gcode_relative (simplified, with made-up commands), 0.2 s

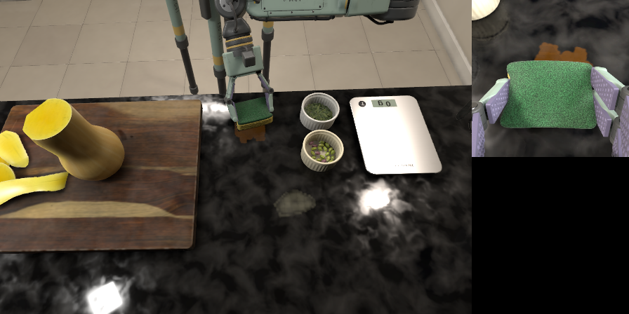R 456 -338 939, 58 -34 -74, -50 -86 1, 82. Camera 746 -656 1516, -35 30 -89, 71 70 -4

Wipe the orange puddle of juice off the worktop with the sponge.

G91 G1 X10.8 Y-18.0 Z-0.1 A0.0 B0.0 C0.0 S81.0
